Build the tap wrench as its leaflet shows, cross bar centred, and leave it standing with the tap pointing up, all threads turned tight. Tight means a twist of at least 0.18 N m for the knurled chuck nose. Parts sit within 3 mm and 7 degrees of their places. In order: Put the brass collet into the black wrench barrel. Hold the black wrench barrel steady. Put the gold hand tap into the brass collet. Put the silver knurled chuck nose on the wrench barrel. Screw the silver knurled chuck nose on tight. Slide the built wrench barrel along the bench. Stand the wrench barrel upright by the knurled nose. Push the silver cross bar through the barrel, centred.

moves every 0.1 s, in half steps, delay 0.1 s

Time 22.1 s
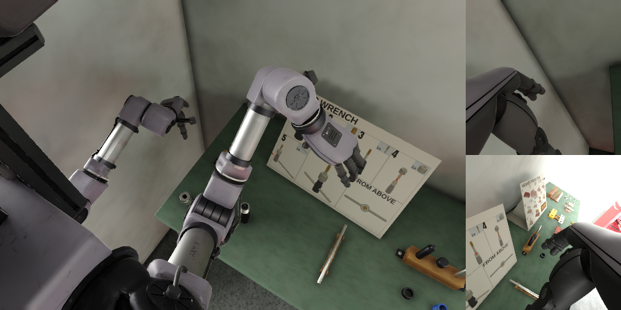C557 R551658353509599514587499451096t515488623i526605624m505606625r484606622l460602603e484668319 L454721427514598516510515402096t515512623i526395624m505394625r484394622l460398603e393690334

hold
Lm500502500
Lm500519499r501511501l500502501
Lm500544485r504542494l505524507
Lm500555462r505563467l511553495
Li500501500m500540456r503550447l512560467
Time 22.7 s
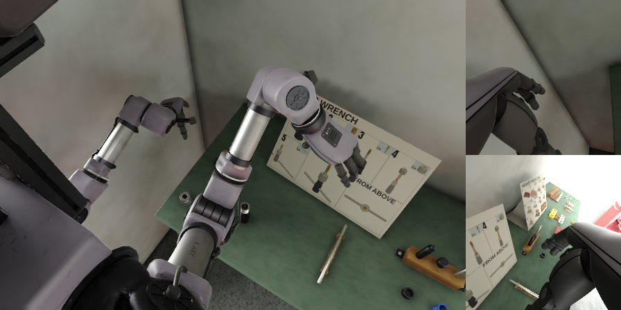C557 R551658353509599514587499451096t515488623i526605624m505606625r484606622l460602603e484668319 L454721427514598516510515402085t515512623i526395624m505428617r487424620l464413609e393690334

Lr501522458l507538454
Lr500504480l501510466
Li500499500m500501494r500501493l499498485
Lm500500495r500500495l500499494
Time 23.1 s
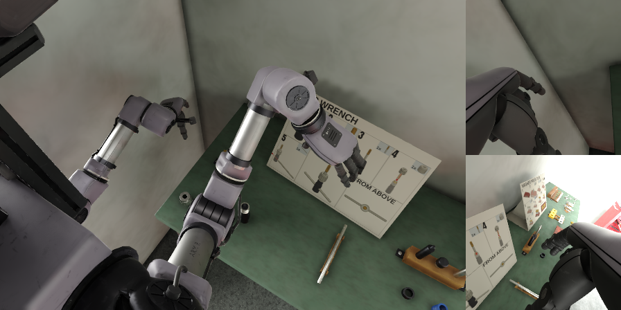C557 R551658353509599514587499451096t515488623i526605624m505606625r484606622l460602603e484668319 L454721427514598516510515402071t515512623i526396625m505457579r489461571l473463564e393690334

Lr500499496
Rr501490501l500498501
Rr504458494l505476507 Ll500500499
Rr505437467l511447495
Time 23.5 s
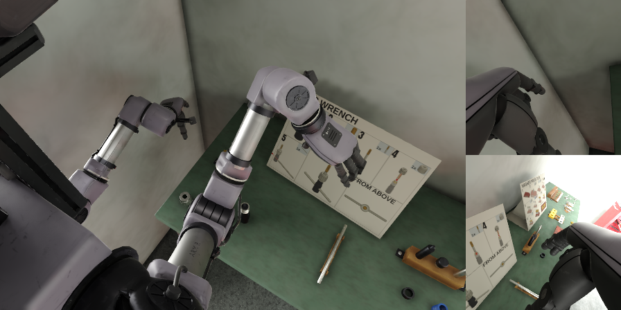C557 R551658353509599514587499451096t515488623i526605624m505606625r485599623l461600604e484668319 L454721427514598516510515402072t515512623i526395625m505456574r489460566l473463560e393690334

Rr503450447l512440467
Rr501478458l507462454
Rr500496480l501490466
Rr500499493l499502485
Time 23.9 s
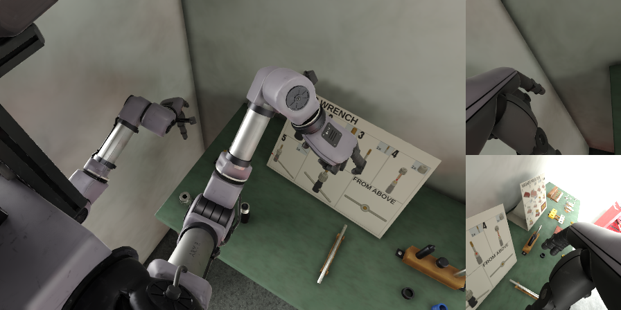C557 R551658353509599514587499451096t515488623i526605624m505606625r489540573l474536570e484668319 L454721427514598516510515402072t515512623i526395625m505456574r489460566l473462560e393690334

Rr500500495l500501494
Rr500501496 B495497500
B484490500
Rl500500499 B471482500
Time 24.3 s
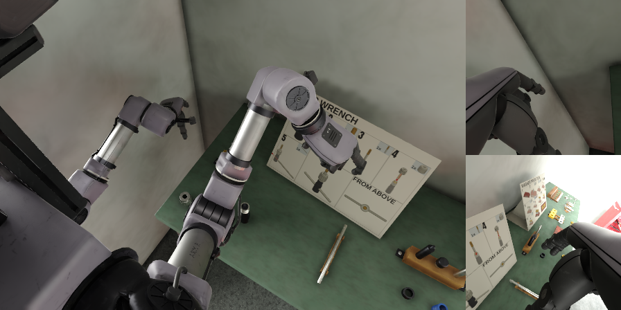C557 R551658352509599514587499451096t515488623i526605624m505606625r489540566l473537560e484668318 L454720426514598516510515402072t515512623i526395625m505456574r489460566l473462560e393690334

B462476500
B460475500
B467479500
B480487500
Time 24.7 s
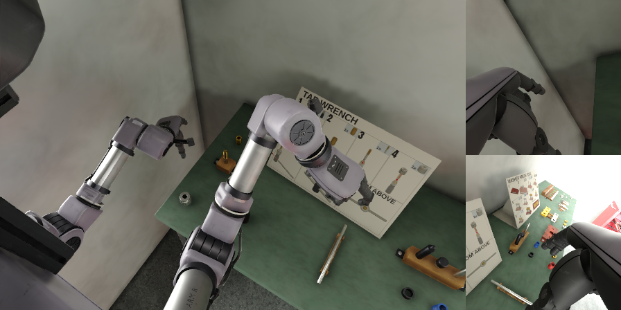C557 R551658332509599513587499451096t515488623i526605624m505606625r489540566l473537560e484668301 L454721406514598516510515402072t515512623i526395625m505456574r489460566l473462560e393690317

hold
hold
hold
hold
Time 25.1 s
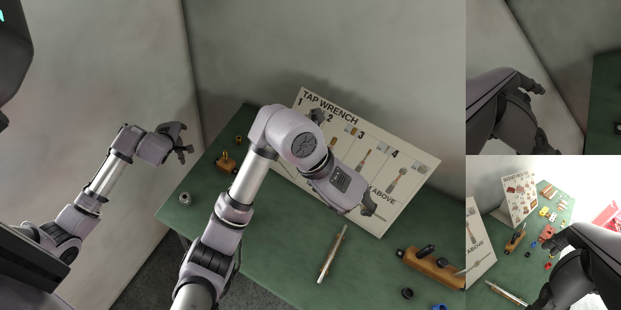C557 R551658329509599514587499451096t515488623i526605624m505606625r489540566l473537560e484668295 L454721403514598516510515402072t515512623i526395625m505456574r489460566l473462560e394690310

hold
hold
hold
L501498503
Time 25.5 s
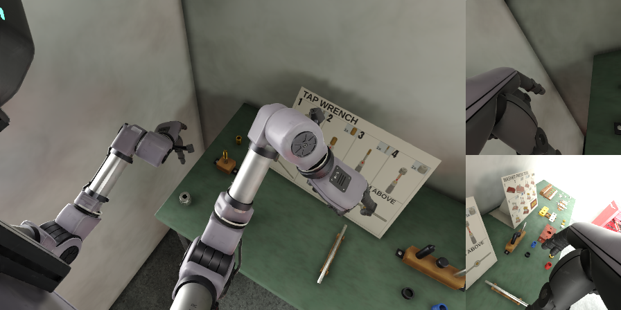C557 R551658329509599514587499451096t515488623i526605624m505606625r489540566l473537560e484668295 L454721403514598516510515402072t515512623i526395625m505456574r489460566l473462560e394690311

L502494514505498498500
L503486529513496496500
L508480542521494495500
L510470556527492491500
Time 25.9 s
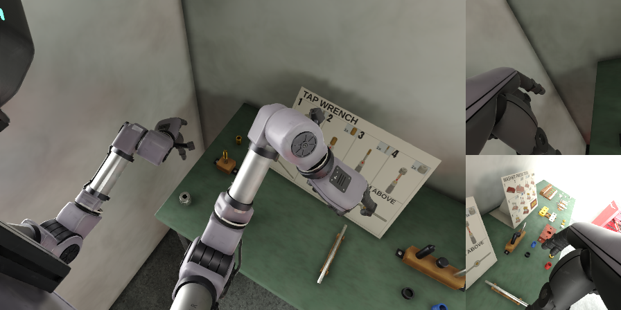C557 R551658329509599514587499451096t515488623i526605624m505606625r489540566l473537560e484668295 L455719407515596523512521403072t515512623i526395625m505456574r489460566l473462560e394690312

L515458568533492488500
L519446577540494487500
L526436578546498485500
L533426577549502482500
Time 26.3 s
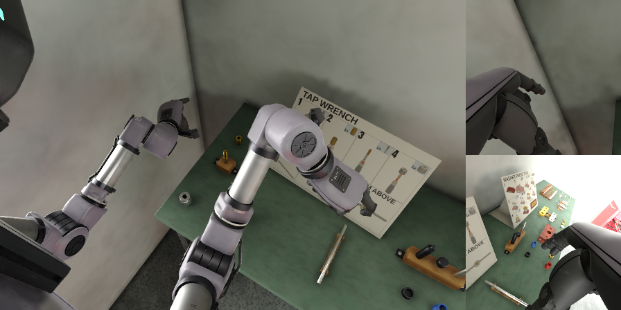C557 R551658329509599514587499451096t515488623i526605624m505606625r489540566l473537560e484668295 L459709423522586547520543412072t515512623i526395625m505456574r489460566l473462560e397688316

L543414575553508480500
L554408565553518480500
L567404554553528480500
L578406537549536482500
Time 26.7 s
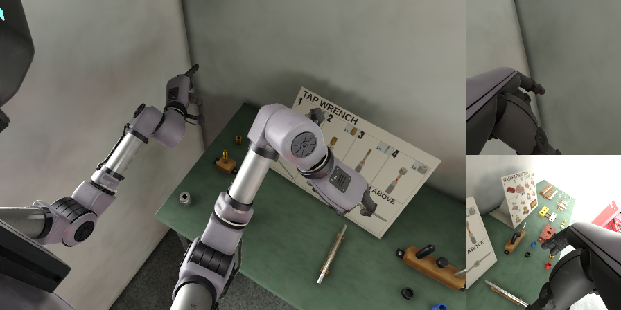C557 R551658329509599514587499451096t515488623i526605624m505606625r489540566l473537560e484668295 L469689439538559572521570432072t515512623i526395625m505456574r489460566l473462560e402685324

L587414519543546486500
L593430502536554491500
L594448487526562497500
L593464475516568504500
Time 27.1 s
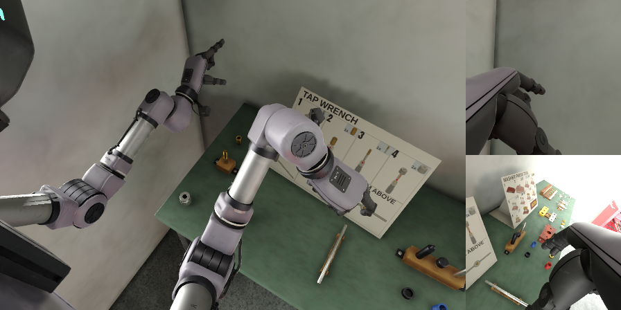C557 R551658329509599514587499451096t515488623i526605624m505606625r489540566l473537560e484668295 L489672443567533567507586450072t515512623i526395625m505456574r489460566l473462560e408679333

L580484471505568512500
L562504466492566521500
L545520464482564527500
L525530468474558534500
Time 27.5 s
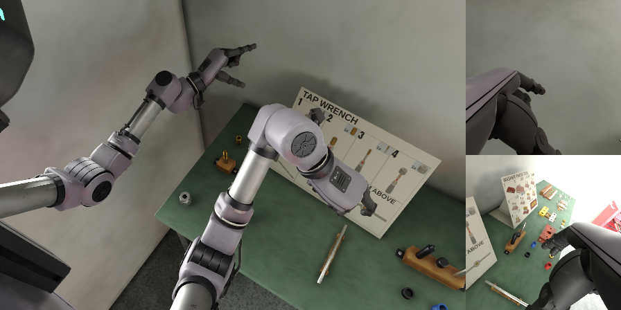C557 R551658329509599514587499451096t515488623i526605624m505606625r489540566l473537560e484668295 L504669436586538534479587455072t515512623i526395625m505456574r489460566l473462560e413671342

L505536473467548539500
L486538479462540544500
L470534485459532546500
L458528490459522546500
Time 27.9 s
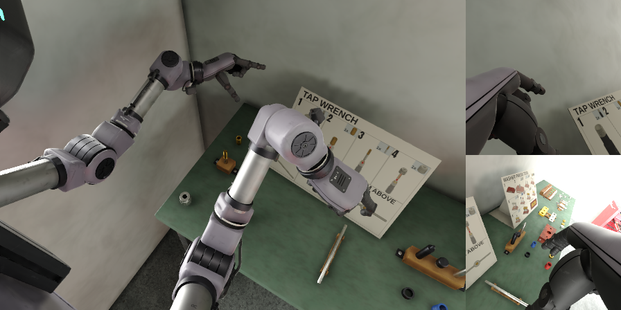C557 R551658329509599514587499451096t515488623i526605624m505606625r489540566l473537560e484668295 L505679427574566486437561451072t515512623i526395625m505456574r489460566l473462560e415661352

L453522492461514545500
L450518493465510543500
L454512494469506538500
L457508496475502532500
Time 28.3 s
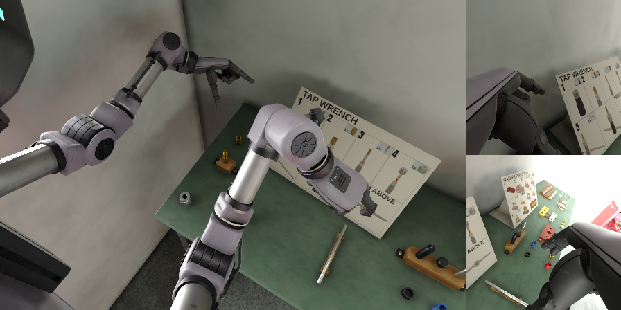C557 R551658329509599514587499451096t515488623i526605624m505606625r489540566l473537560e484668295 L494684424548578459419523447072t515512623i526395625m505456574r489460566l473462560e417652358

L464504495480500526500
L472500497486500520500
L485500499494500512500
hold
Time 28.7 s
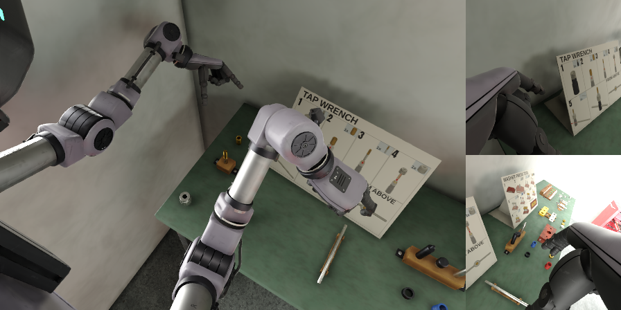C557 R551658329509599514587499451096t515488623i526605624m505606625r489540566l473537560e484668295 L486684423535579449417501445072t515512623i526395625m505456574r489460566l473462560e417647361

L500500500500500500500
hold
hold
R497508505506486501500t500501500i500499500m500499500
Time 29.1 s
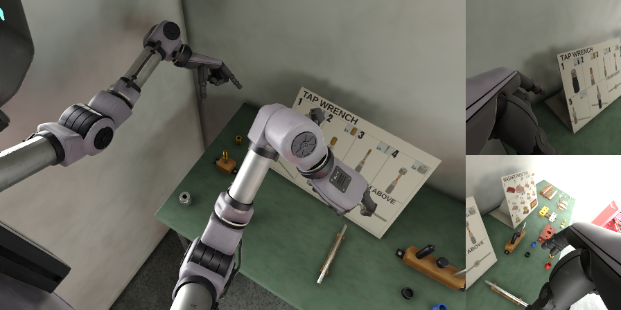C557 R551658329509599514587499451096t515488623i526605624m505606625r489540566l473537560e484668295 L486684423534579449417500445072t515512623i526395625m505456574r489460566l473462560e417646362

R494518512510472503500t500504501i500496501m500495500
R491522513512466504500t500508501i499493501m500492500
R493514510508474502500t500510501i499491501m500490500
R498506504504488502500t500511500i499490500m500489500
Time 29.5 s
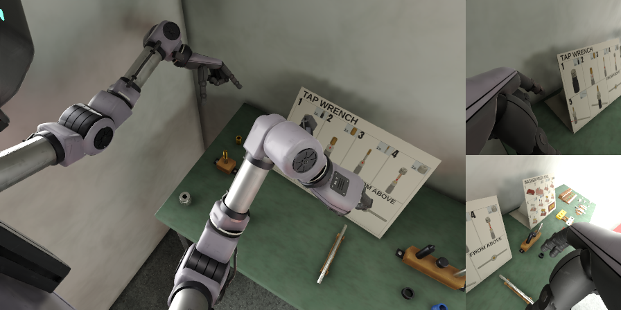C557 R549661332504598521595503468091t515494624i525599626m505600625r489540566l473537560e482671293 L486685423534579449417500445072t515512623i526395625m505456574r489460566l473462560e417646362

Rt500510500i499490500m500489500
Rt500506500i499490500m500490500
Rt500506500i500496500m500495500
Rt500505500i500497500m500496500
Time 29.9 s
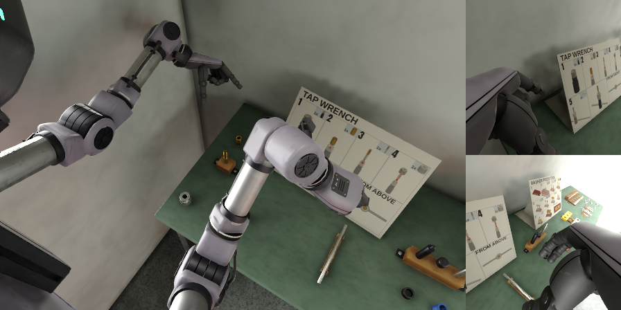C557 R549662332502598522596504471067t515505624i524586626m505587625r489540566l473537560e482672292 L486684423534579449417500445072t515512623i526395625m505456574r489460566l473462560e417646362

Rt500507500
R502502501503498499500t501518499i499492500m500492499r500500497l500500498
R504508506506484501500t500501500i500501500m500499500r500501500l500500499
R508514511510470503500t500495500i500501500m500502500r500500501l500500501
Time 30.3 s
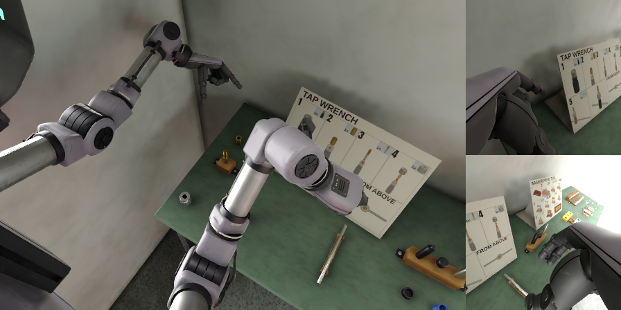C557 R549662332502597523596504473049t516518624i524582626m505581625r489540565l473538559e482672292 L486684423534579449417500445072t515512623i526395625m505456574r489460566l473462560e417646362

R512516513512464504500t499491500l500500501
R512518511512464504500
R512518513513466505500
R512516513513466505500
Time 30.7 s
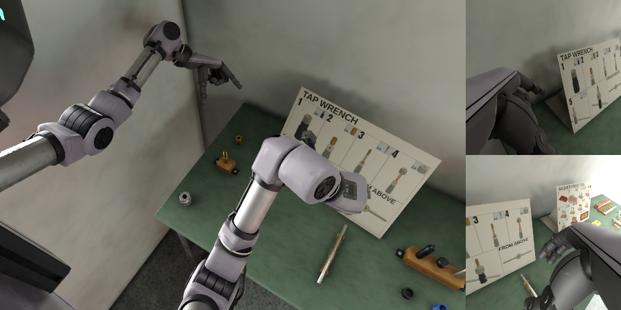C557 R551666335492595530600508499060t515510624i524584626m505584625r489540566l473538559e486676286 L486684423534579449417500445072t515512623i526395625m505456574r489460566l473462560e417646362

R512516513513464502500
R512516513513464502500
R507520513513466505500
R504518513513466505500
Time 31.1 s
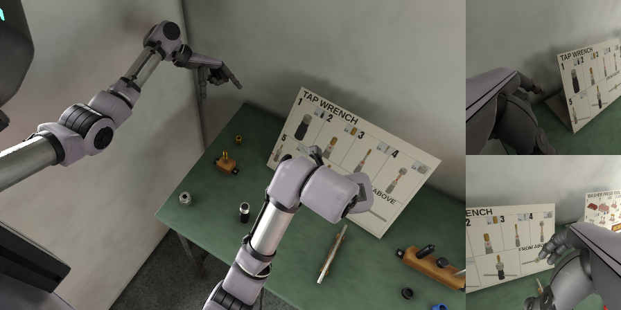C557 R553669338483592535597509523060t515509624i524584626m505584625r489540566l473538559e495680277 L486684423534579449417500445072t515512623i526395625m505456574r489460566l473462560e417646362

R499520515513466505500
R494522517513464505500
R487526518513464505500
R480524517514466503500
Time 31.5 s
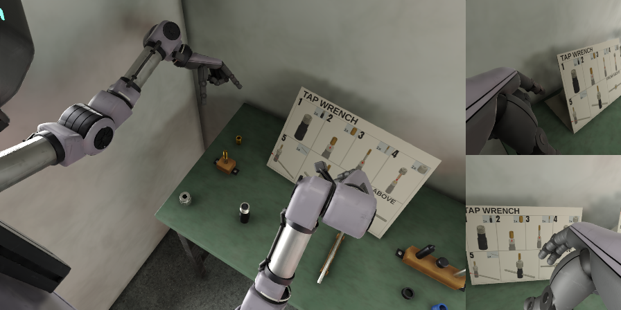C557 R552674342469588537586509551060t515509624i524584626m505584625r489540566l473538559e504682265 L486684423534579449417500445072t515512623i526395625m505456574r489460566l473462560e417646362

R473526518514466503500 L500500500
R472528520513464505500
R472528520513464505500
R472526520513466505500
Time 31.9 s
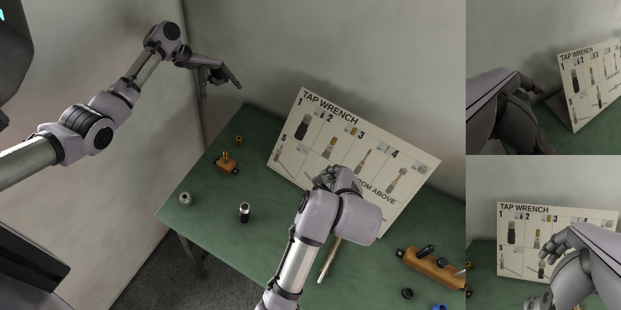C557 R546679346457583535569505572060t515509624i524584626m505584625r489540566l473538559e508684257 L486685423534579449417500445072t515512623i526395625m505456574r489460566l473462560e417646362

R470528520512466504500
R475526519512470504500
R486514511508482502500
hold
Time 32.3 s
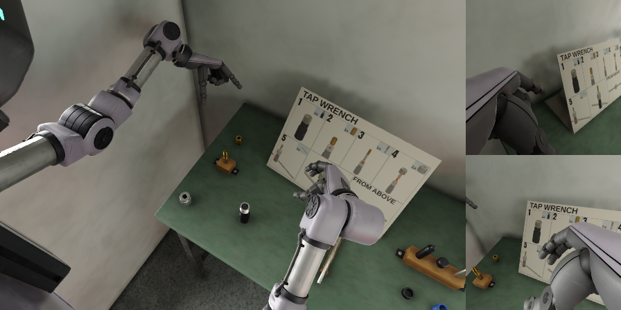C557 R540684350447579531550500586060t515509624i524584626m505584625r489540566l473538559e509684255 L486684423534579449417500445072t515512623i526395625m505456574r489460566l473462560e417646362

hold
hold
B505503500
B516510500
B529518500
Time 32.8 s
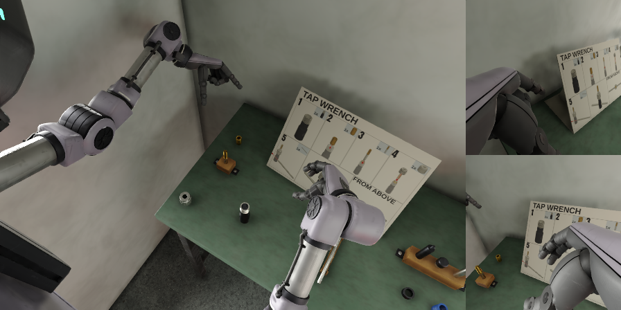C557 R539684350447579531550500587060t515509624i524584626m505584625r489540566l473538559e510684255 L486685423534579449417500445072t515512623i526395625m505456574r489460566l473462560e417646362

B538524500
B539525500
B533522499
B520513499
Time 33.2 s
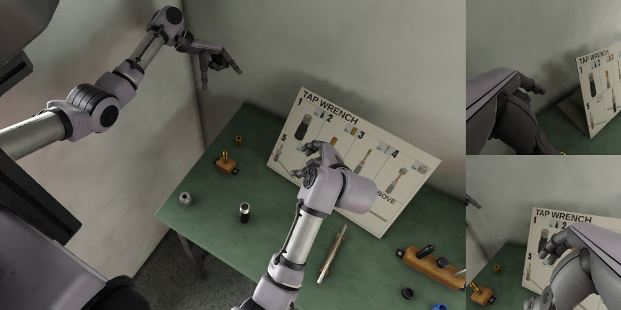C557 R539684367447579531550499587060t515509624i524584626m505584625r489540566l473538559e509684272 L486684441534579449417500445072t515512623i526395625m505456574r489460566l473462560e417646379

hold
hold
hold
R499500502
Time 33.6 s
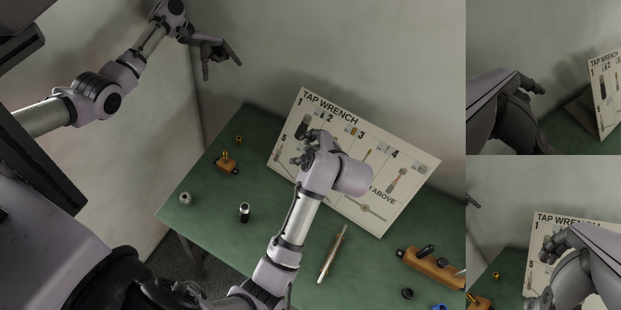C557 R539684373447579531550500587060t515509624i524584626m505584625r489540566l473538559e509684278 L486685447534579449416500445072t515512623i526395625m505456574r489460566l473462560e417646385

hold
hold
hold
R500502500 L500502500
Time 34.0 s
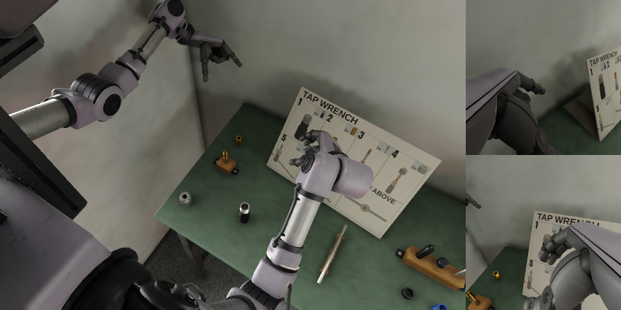C557 R539684373447579531550499587060t515509624i524584626m505584625r489540566l473538559e509684278 L486685447534579449417500445072t515512623i526395625m505456574r489460566l473462560e417646385

R500512500e500512500 L500512500e500512500
R500528500e500530500 L500528500e500530500
R498544499e500542500 L500544500e500542500
R500552500e498546499 L500552500e500542500
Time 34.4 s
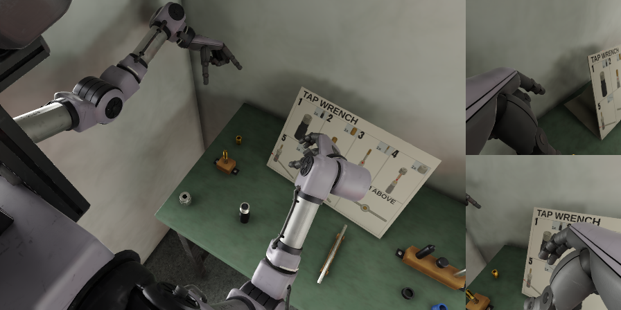C557 R539689373447579531550499587060t515509624i524584626m505584625r489540566l473538559e509687278 L486689447534579449417500445072t515512623i526395625m505456574r489460566l473462560e417649385

R500552500e496544498 L500552500e500542500
R500548500e498544499 L500548500e500544500
R500542500e500542500 L500542500e500542500
R502540501e502542501 L500540500e500542500
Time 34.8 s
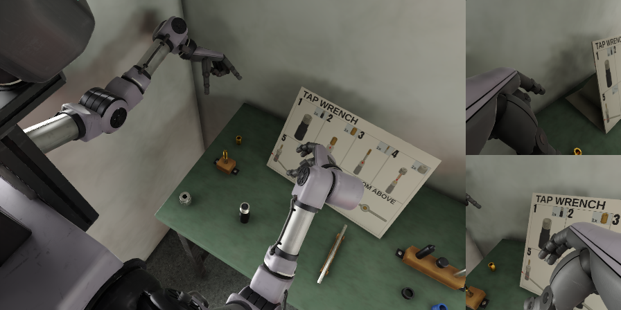C557 R539699373447579531550500587060t515509624i524584626m505584625r489540566l473538559e509696277 L486700447534579449416500445072t515512623i526395625m505456574r489460566l473462560e417658385

R500540500e500542500 L500540500e500542500
R500540500e500542500 L500540500e500542500
R500540500e500542500 L500540500e500542500
R500534500e502540501 L500534500e500542500
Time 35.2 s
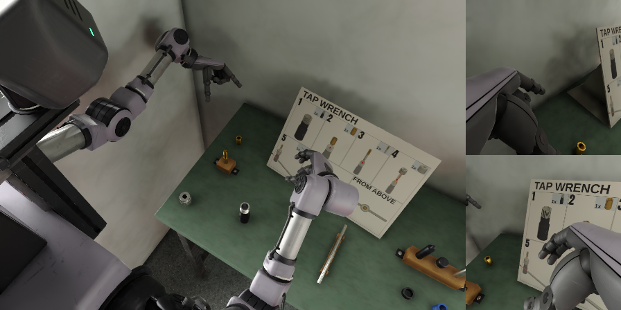C557 R539708373447579531550499587060t515509624i524584626m505584625r489540566l473538559e509705277 L486708447534579449416500445072t515512623i526395625m505456574r489460566l473462560e417667385

R500522500e505534503 L500524500e500536500
R500508500
hold
hold
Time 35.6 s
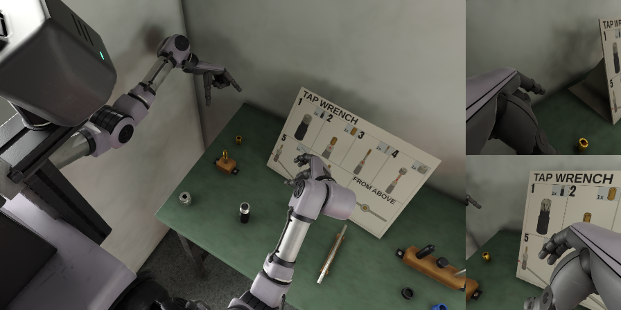C557 R539712373447579531550499587060t515509624i524584626m505584625r489540566l473538559e509712278 L486712447534579449417500445072t515512623i526395625m505456574r489460566l473462560e417674385

L500502500
hold
L503512495499498502500t500497501i500503501
L511540479499496506500t500494501i499506501
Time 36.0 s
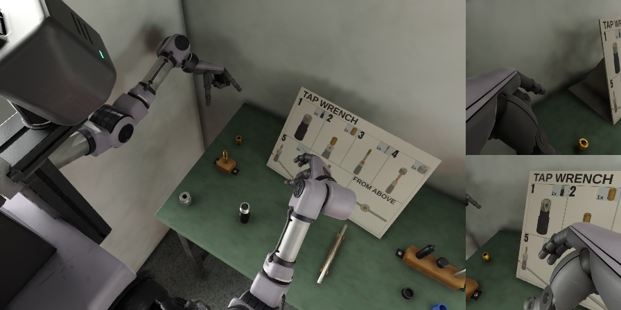C557 R539712373447579531550499587060t515509624i524584626m505584625r489540566l473538559e509711278 L486712447534579449417500445071t515512623i526395625m505456574r489460566l473462560e417674385

L516568463497494510500t500491501i499509501
L519578458497492510500t500490500i499510500
L518576460497492510500t500490500i499510500
L517574462499494511500t500490500i499510500
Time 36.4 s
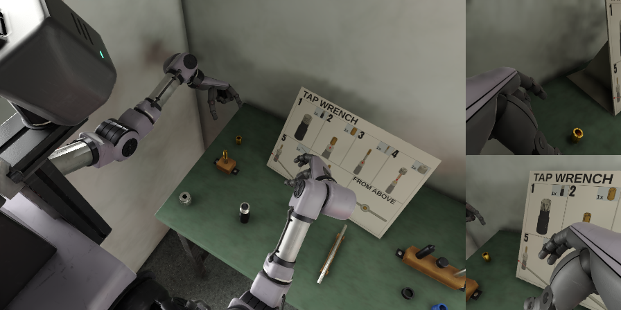C557 R539712373447579531550499587060t515509624i524584626m505584625r489540566l473538559e509711278 L489726439531580449420494441054t515501624i525407626m505456574r489460566l473462560e419681379

L518566464499494511500t500489500i499510500
L520552465499496506500t500489500i499510500
L517532475t500497500i500502500
L508514488t501485499i499514498m500500498r500500498l500500499
